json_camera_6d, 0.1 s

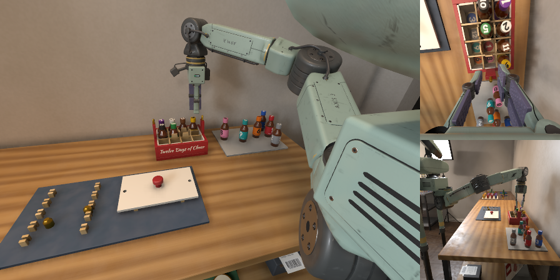R -53 -123 713, -4 87 50, -17 -50 85, 30. Base. Camera 418, 3 -87 -50
{"arm": {"position": [-0.053, -0.123, 0.713], "rotation": [-0.985, 0.053, -0.166, -0.170, -0.497, 0.851], "gripper": 0.030}, "base": [0.000, 0.000, 0.000]}

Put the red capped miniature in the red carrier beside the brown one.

{"arm": {"position": [-0.001, -0.124, 0.730], "rotation": [-0.985, 0.055, -0.166, -0.171, -0.494, 0.852], "gripper": 0.030}, "base": [0.000, 0.000, 0.000]}
